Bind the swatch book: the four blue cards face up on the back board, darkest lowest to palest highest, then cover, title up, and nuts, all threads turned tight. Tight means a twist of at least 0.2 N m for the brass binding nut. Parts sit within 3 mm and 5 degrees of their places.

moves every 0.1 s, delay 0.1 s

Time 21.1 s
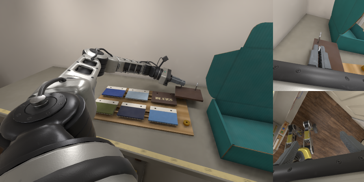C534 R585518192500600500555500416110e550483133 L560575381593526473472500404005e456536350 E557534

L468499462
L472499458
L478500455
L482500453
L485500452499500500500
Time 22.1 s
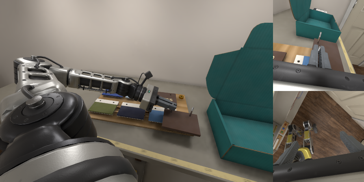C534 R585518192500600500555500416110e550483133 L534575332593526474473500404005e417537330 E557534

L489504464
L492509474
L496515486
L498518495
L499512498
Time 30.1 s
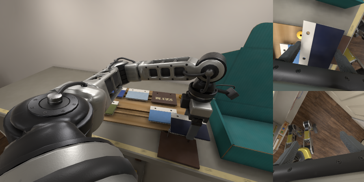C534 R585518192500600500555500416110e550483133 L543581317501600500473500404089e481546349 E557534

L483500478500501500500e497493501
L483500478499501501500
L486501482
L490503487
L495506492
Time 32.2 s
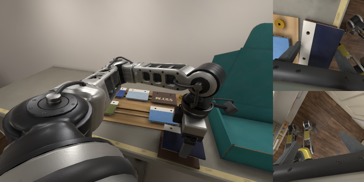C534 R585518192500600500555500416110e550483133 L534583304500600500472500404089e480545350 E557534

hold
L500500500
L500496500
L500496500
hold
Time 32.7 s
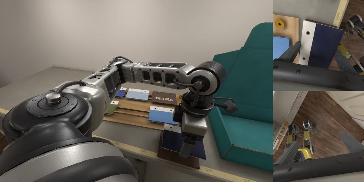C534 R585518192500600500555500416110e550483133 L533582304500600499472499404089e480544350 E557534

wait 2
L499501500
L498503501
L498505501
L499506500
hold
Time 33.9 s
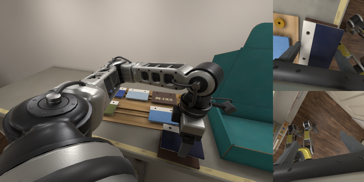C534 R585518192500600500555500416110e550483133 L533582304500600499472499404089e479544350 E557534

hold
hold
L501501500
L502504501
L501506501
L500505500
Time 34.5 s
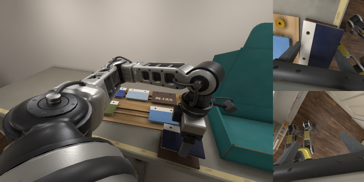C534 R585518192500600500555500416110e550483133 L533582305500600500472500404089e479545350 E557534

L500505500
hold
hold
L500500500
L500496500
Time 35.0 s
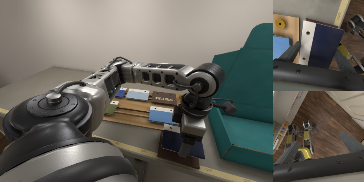C534 R585518192500600500555500416110e550483133 L533583305500600501472501404089e480545350 E557534

L500496500
hold
L500499500
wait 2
L499502498
L499504497
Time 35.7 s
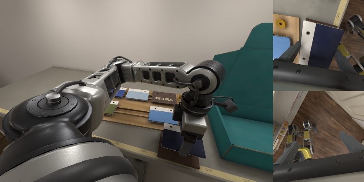C534 R585518192500600500555500416110e550483133 L533582305500600499472499404089e480544350 E557534

L500505498
L500505499
L500505500
hold
hold
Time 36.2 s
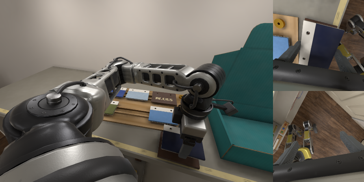C534 R585518192500600500555500416110e550483133 L533583304500600501472501404089e480545350 E557534

L500500500
L500496500
L500495500
hold
hold
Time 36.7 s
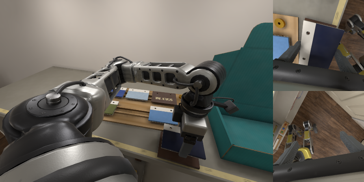C534 R585518192500600500555500416110e550483133 L533582304500600499472499404089e480544350 E557534

hold
L500502503
L499503505
L499505504
L500506501
L500504500
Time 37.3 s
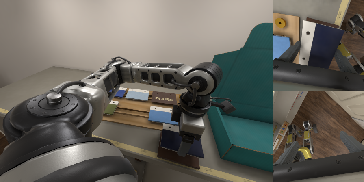C534 R585518192500600500555500416110e550483133 L533584305500600499472499404089e478545350 E557534

hold
L500500500
hold
L500502500
L500511500
L500521500
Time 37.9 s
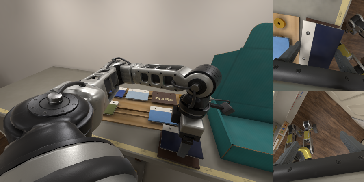C534 R585518192500600500555500416110e550483133 L533585305500600500472500404089e478545350 E557534

L500524500
L500521500
L500512500
hold
hold
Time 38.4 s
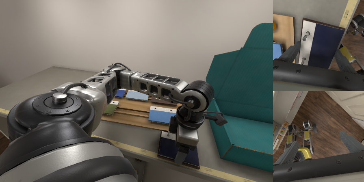C534 R585518192500600500555500416110e550483133 L533595305500600500472500404089e476550349 E557534

hold
L500501500500500500521
hold
hold
hold
L500492500
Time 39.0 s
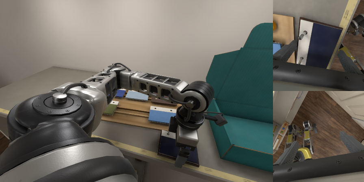C534 R585518192500600500555500416110e550483133 L533595305500600500472500404110e476550349 E557534

L500478500
L499464501
L498455504e502471504
L490462513e486469505
L478479527
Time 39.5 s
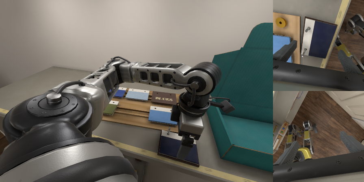C534 R585518192500600500555500416110e550483133 L532580306500600500472500404110e478542350 E557534

L470492537500499500500
L467498541500498500500
L467500541
L468501540500499501500
L468500541
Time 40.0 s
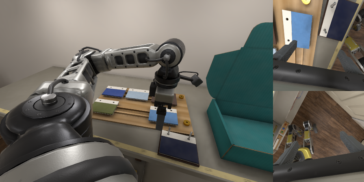C534 R585518192500600500555500416110e550483133 L517574325501600500473500404110e450536349 E557534

L468500541500499500500
L468500541500498500500
L468500540
L468500540501499500500
L467501541501499500500
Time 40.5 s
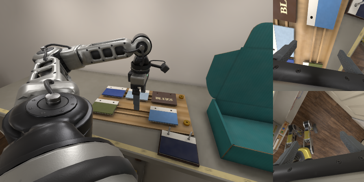C534 R585518192500600500555500416110e550483133 L501574345500600499476499403110e428532339 E557534

L467500541
L468500541500499501500
L468500540500498501500
L468500540
L469505539501499500500
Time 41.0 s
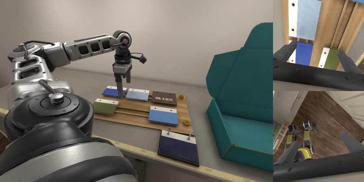C534 R585518192500600500555500416110e550483133 L481575370500600499478499402110e420529333 E557534

L472514536501499500500e500504501
L479521527e501503501
L490525514e501500501
L497521503
L501510500
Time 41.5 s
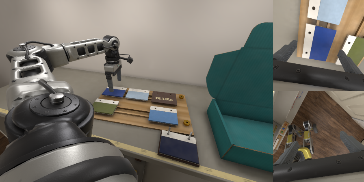C534 R585518192500600500555500416110e550483133 L468583386500600499479499402110e420529332 E557534

hold
L501500500
hold
L498504500
L494510501500499500500
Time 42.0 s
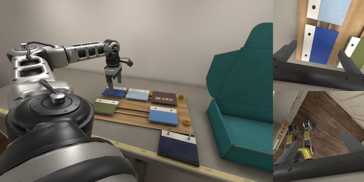C534 R585518192500600500555500416110e550483133 L468586386500600500479500402110e420529332 E557534

L493514501
L495515501
L498512500
hold
L500501500
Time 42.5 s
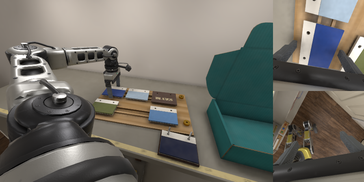C534 R585518192500600500555500416110e550483133 L466592386500600500480500402110e419529332 E557534

L500500500500500500475
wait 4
L500500500500500500495
hold
hold
L500484500
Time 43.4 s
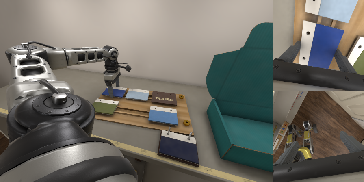C534 R585518192500600500555500416110e550483133 L466592386500600500480500402089e419529332 E557534

L502468498
L509461489
L518463478500501500500
L526476468
L532491461500501500500e503504503
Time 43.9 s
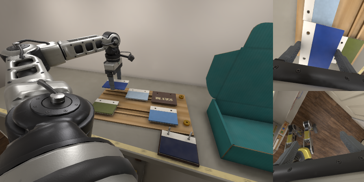C534 R585518192500600500555500416110e550483133 L471576380500600501479501402089e418528331 E557534

L535498458499502500500
L535500458
L535501458499501500500
L535500458
L535500458499501500500
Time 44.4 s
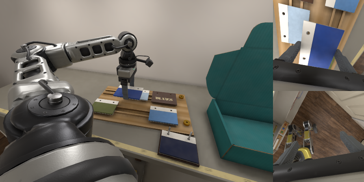C534 R585518192500600500555500416110e550483133 L488575359500600500477500403089e422529334 E557534

L535500458499502500500
L535501457
L535500458500501499500
L534500458500501499500e544510519
L535500458500501500500e551508518
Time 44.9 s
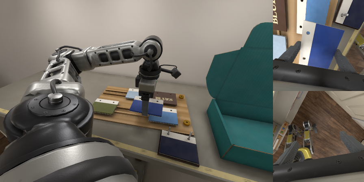C534 R585518192500600500555500416110e550483133 L509575334500600500475500403089e438535344 E557534

L535500458499502500500e557508514
L535500458e557508510
L534502459500501500500e561505504
L532505461500501500500e554501501
L522514474e533499498
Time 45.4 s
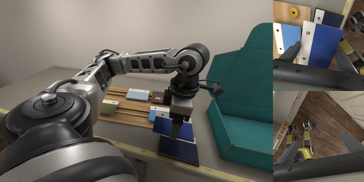C534 R585518192500600500555500416110e550483133 L529575311499600500472500404089e469539351 E557534

L510521488
L503516496
hold
hold
hold
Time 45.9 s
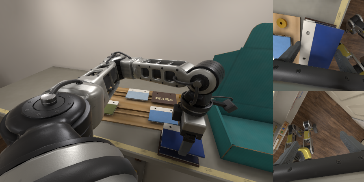C534 R585518192500600500555500416110e550483133 L533582305500600500472500404089e478540350 E557534

L499502501
L499504501
L500505500
L500505500
L500505500
hold
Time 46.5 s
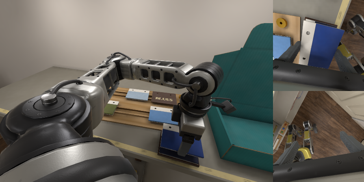C534 R585518192500600500555500416110e550483133 L533583306500600501472501404089e478541351 E557534

hold
L500500500
L500496500
L500496500
hold
hold
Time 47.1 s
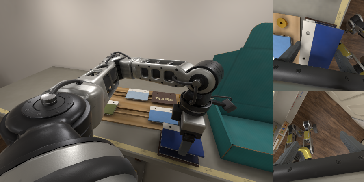C534 R585518192500600500555500416110e550483133 L533582305500600500472500404089e478540350 E557534

hold
L501502500
L501504499
L501505499
L501505500
hold
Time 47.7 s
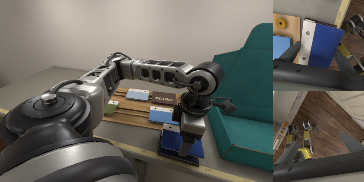C534 R585518192500600500555500416110e550483133 L533583305500600500472500404089e479541350 E557534

hold
hold
L500500500
L500496500
hold
L500498500
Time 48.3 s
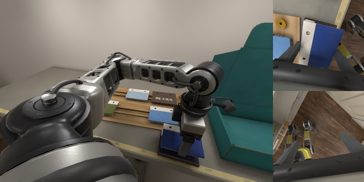C534 R585518192500600500555500416110e550483132 L533582305500600500472500404089e478541350 E557534

L500499500
hold
hold
L499502500
L498504501
L498505501
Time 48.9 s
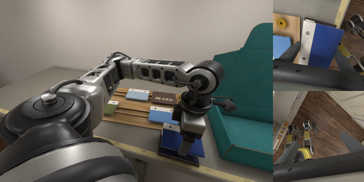C534 R585518192500600500555500416110e550483133 L533582305500600500472500404089e478540350 E557534

L499505500
L499505500
L499505500499500500500
hold
hold
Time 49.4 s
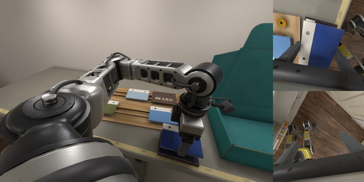C534 R585518192500600500555500416110e550483133 L533583306501600501472501404089e478541351 E557534

L499500500
L499496500
L500496500
hold
L500499500
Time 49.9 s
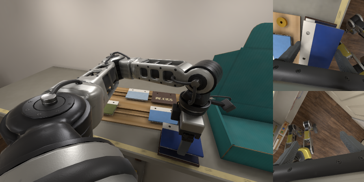C534 R585518192500600500555500416110e550483133 L532582305500600500472500404089e477540350 E557534

hold
L500500500
L501502500
L502504501
L502505501
L501505500
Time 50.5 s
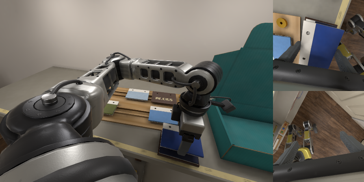C534 R585518192500600500555500416110e550483133 L533583306500600500472500404089e478541350 E557534

L500505500
hold
hold
L500500500
L500496500
L500496500
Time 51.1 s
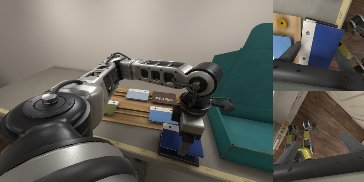C534 R585518192500600500555500416110e550483133 L533583306500600501472501404089e478541350 E557534

hold
L500499500
hold
hold
L500502498
L499504497
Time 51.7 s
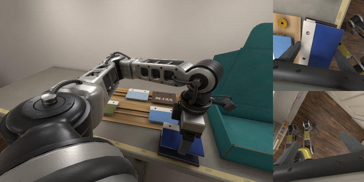C534 R585518192500600500555500416110e550483133 L533582306500600500472500404089e478541350 E557534

L499505498
L500505500
L500505500
hold
hold
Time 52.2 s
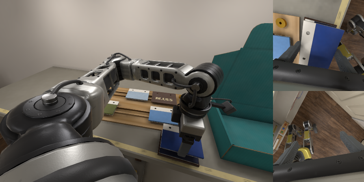C534 R585518192500600500555500416110e550483133 L533583305501600501472501404089e478541350 E557534

L500500500
L500496500
L500495500
hold
hold
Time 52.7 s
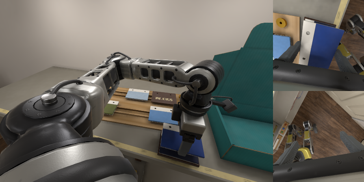C534 R585518192500600500555500416110e550483133 L533582305500600500472500404089e478541350 E557534

hold
L501501502
L501501505
L501502505
L501503503
L501505501
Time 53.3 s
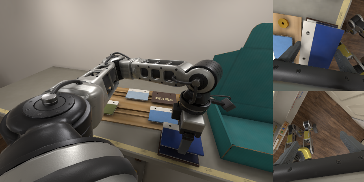C534 R585518192500600500555500416110e550483133 L533582307500600500472500404089e477541350 E557534

L500505501
L500504500
hold
hold
hold
L500509500
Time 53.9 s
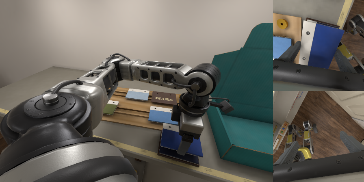C534 R585518192500600500555500416110e550483133 L533584307500600500472500404089e477542350 E557534

L500518500
L500519500
L500516500
L500510500
hold
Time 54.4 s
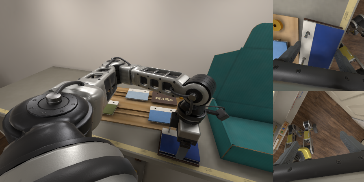C534 R585518192500600500555500416110e550483133 L533592307500600500472500404089e476545350 E557534

hold
L500500500500500500521
hold
hold
hold
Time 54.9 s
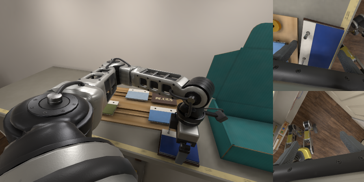C534 R585518192500600500555500416110e550483133 L533593307500600500472500404110e476545350 E557534

L500497500
L500486500
L500473501
L499463505e501482502
L498460512e496478502
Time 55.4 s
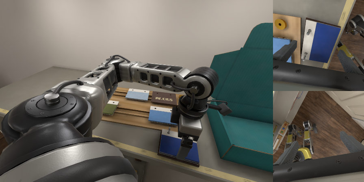C534 R585518192500600500555500416110e550483133 L533584307500600500472500404110e477543350 E557534

L496473527500498500500e483486502
L495489542500497500500
L493498549500496501500
L493502548500496500500
L494510544500497500500
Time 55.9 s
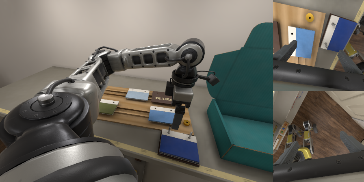C534 R585518192500600500555500416110e550483133 L531575326500600499476499403110e466537351 E557534

L495518539501498500500
L497524524
L499524508
L500515501
hold
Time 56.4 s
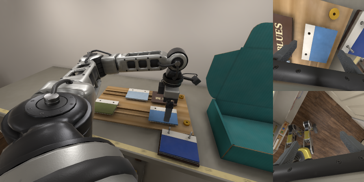C534 R585518192500600500555500416110e550483133 L529585340500600500479500402110e458539350 E557534

L500500499500499500500
hold
L500500500
L499501500
L496507501
L493514502
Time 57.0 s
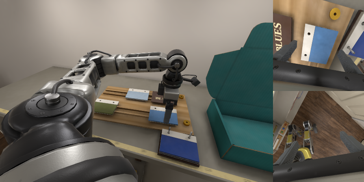C534 R585518192500600500555500416110e550483133 L529585340500600500480500402110e458539350 E557534

L494516502
L497514501
L500508500
L500503500
hold
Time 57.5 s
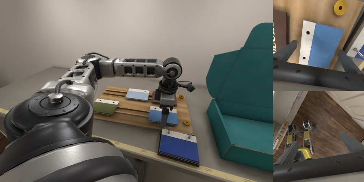C534 R585518192500600500555500416110e550483133 L526592341500600500480500402110e455541350 E557534

L500500500500500500475
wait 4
L500500500500500500495
hold
hold
L500487500
